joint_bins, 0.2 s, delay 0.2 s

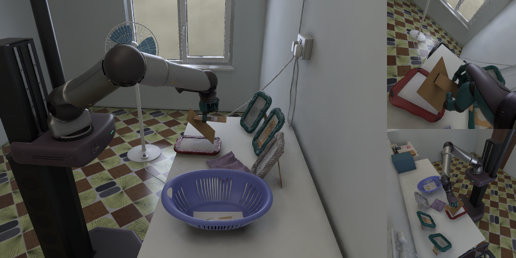R joints 27 62 70 95 -29 40 -54, 491 263 134, 0 5 -100, -3 100 5, 20, tips 17 22 107, 17 69 108, 6 44 67, -10 41 59, -21 41 54. Torso joints 666. Camera 602 -779 617, -14 88 -45, 99 14 -2

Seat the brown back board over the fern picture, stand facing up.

128 128 128 128 128 127 128 13 128 128 128 128 128 128 128 128 128 128 128 128 128 128 128 128
